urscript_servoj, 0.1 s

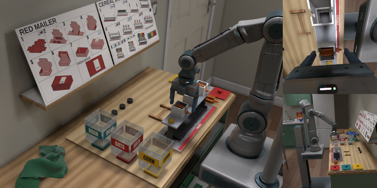R joints -10 -5 0 135 1 50 98, 352 56 195, 0 1 -100, -100 -2 0, 96. Torso joints 481. Base. Camera -115 1111 967, 46 -71 -54, -82 -57 4
servoj([-0.1754, -0.0898, 0.0060, 2.3562, 0.0154, 0.8723, 1.7188])
rq_move(32)
set_torso([0.481])
set_base([0.000, 0.000, 0.0000])

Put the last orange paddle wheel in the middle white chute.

servoj([-0.1598, -0.1436, -0.0114, 2.3066, 0.0119, 0.9771, 1.6892])
set_base([0.000, 0.000, 0.0002])
